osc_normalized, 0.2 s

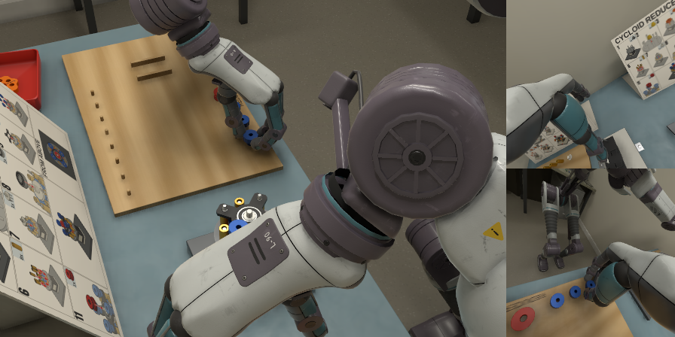R 535 -185 835, 0 0 -100, -67 74 0, 14, tips 21 40 153, 34 74 154, 8 76 154. L 734 276 1047, 0 0 -100, -100 0 0, 119, tips 22 14 152, 30 -130 154, 6 -130 154. Camera 824 529 1538, -27 -65 -72, -93 37 1

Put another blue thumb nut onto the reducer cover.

[0.010, 0.009, 0.105, 0.000, 0.000, 0.000, 1.00, 0.000, 0.000, 0.000, 0.000, 0.000, 0.000, 0.000, 0.000, 0.000, 0.000, 0.000, 0.000, 0.000, 0.000, 0.000, -1.00, 0.000, 0.000, 0.000, 0.000, 0.000, 0.000, 0.000, 0.000, 0.000]
